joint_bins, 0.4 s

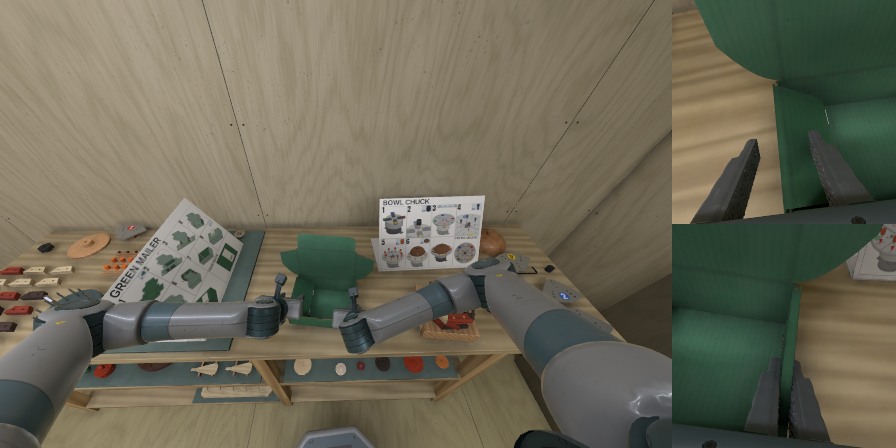R joints 55 26 -109 117 9 -94 116, 514 -112 28, 63 -13 -77, -20 -98 0, 9. L joints 54 36 -98 121 9 -77 87, 551 100 72, 63 -13 -76, -19 -98 1, 56. Torso joints 902. Base. Camera 136 -8 774, 74 -8 -67, -10 -99 0

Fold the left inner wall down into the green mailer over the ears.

128 128 128 128 128 128 128 0 121 123 125 110 120 140 130 110 128 128 128 128
